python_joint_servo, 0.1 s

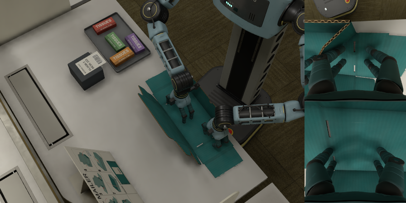R joints 56 14 -85 80 -123 81 170, 433 -7 765, 1 0 -100, 22 98 1, 100, tips 18 -59 131, 19 57 131, -19 56 131, -19 -58 131. L joints 47 45 -72 96 65 -77 -58, 439 181 776, -4 -11 -99, 26 96 -11, 45, tips 18 31 131, 19 -30 131, -19 -31 131, -19 31 131. Torso joints 711. Base. Camera 1100 489 2316, -35 -34 -87, -68 73 -2
right.servo_j([0.973, 0.243, -1.488, 1.402, -2.138, 1.406, 2.970])
right.gripper.move(0.100)
right.move_thumb(0.018, -0.059, 0.131)
right.move_index(0.019, 0.057, 0.131)
right.move_middle(-0.019, 0.056, 0.131)
right.move_ring(-0.019, -0.058, 0.131)
left.servo_j([0.826, 0.784, -1.252, 1.670, 1.138, -1.339, -1.009])
left.gripper.move(0.045)
left.move_thumb(0.018, 0.031, 0.131)
left.move_index(0.019, -0.030, 0.131)
left.move_middle(-0.019, -0.031, 0.131)
left.move_ring(-0.019, 0.031, 0.131)
torso.move(0.711)
base.move(0.000, 0.000, 0.000)

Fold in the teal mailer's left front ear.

right.servo_j([0.961, 0.233, -1.496, 1.367, -2.140, 1.389, 2.954])
right.gripper.move(0.098)
right.move_thumb(0.018, -0.057, 0.131)
right.move_index(0.019, 0.056, 0.132)
right.move_middle(-0.019, 0.057, 0.131)
right.move_ring(-0.019, -0.057, 0.132)
left.servo_j([0.825, 0.757, -1.301, 1.751, 1.025, -1.396, -0.874])
left.move_index(0.019, -0.031, 0.131)
torso.move(0.710)
